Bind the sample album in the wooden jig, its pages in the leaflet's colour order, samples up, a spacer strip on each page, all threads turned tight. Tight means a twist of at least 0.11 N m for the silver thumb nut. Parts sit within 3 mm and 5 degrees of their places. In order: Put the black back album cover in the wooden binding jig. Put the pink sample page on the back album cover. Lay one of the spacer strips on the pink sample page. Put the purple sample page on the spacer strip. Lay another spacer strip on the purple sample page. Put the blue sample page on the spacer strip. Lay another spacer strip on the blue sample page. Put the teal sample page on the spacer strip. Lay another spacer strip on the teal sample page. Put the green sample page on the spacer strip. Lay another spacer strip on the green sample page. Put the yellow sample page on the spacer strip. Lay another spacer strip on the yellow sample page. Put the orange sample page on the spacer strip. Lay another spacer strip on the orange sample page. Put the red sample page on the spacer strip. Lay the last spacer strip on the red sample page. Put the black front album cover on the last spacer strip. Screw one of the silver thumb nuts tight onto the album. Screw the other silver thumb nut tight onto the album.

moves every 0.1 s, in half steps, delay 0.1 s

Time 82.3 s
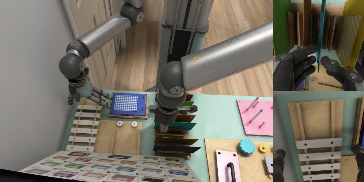C554 R440685365502600500600498494126t500424645i523601631m500574647r477602629e490623435 L517668335501599517493517402008t500513645i523488646m500488647r477488647e579555327

hold
hold
hold
R501512501t500502500m500498500 Lt500499500i500501500m500502500r500502500
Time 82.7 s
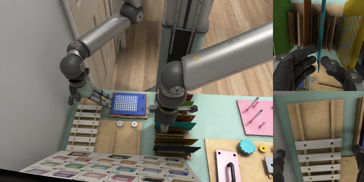C554 R440685365501600500600499494126t500424645i523601631m500574647r477602629e490623436 L518668335501599517493517402008t500513645i523488646m500488647r477488647e579555327

R504526501499500499500t500505500m500495500 Lt500496500i500504500m500505500r500505500
R503532503t500509500m500492500 Lm500505500
R501528501t500510500m500490500 Lt500496500i500505500m500505500r500505500
R501516501m500498500 Lt500496500i500505500m500505500r500505500
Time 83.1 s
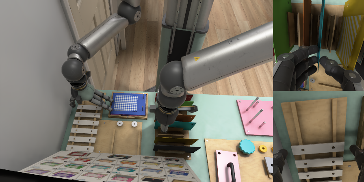C554 R441691365502600500600498494116t500432645i523601631m500566647r477602629e486623438 L517668335501599517493517402000t500510645i523492646m500492647r477492647e579555327

R501506501t500504501i500501499m500492502r500498502 Li500502500m500501500r500502500
Rt500497500i500502498m500499500r500501500 Lt500494497i500502498m500503498r500502498
Rt500500499m500497499 Lt500488494i500504497m500506497r500505497
Rt500502499m500499499 Lt500484491i500507496m500509496r500508496
